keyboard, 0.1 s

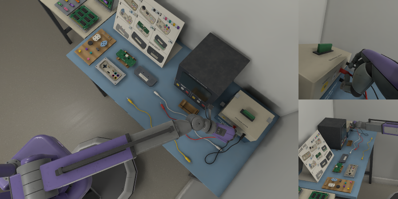R 384 961 147, 58 80 14, 73 -43 -54, 5, tips 17 30 104, 18 65 105, 6 36 86, -8 32 76, -19 32 69. Base. Camera 1056, -2 95 30, 100 2 0

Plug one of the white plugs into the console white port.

> a9 r10 s6
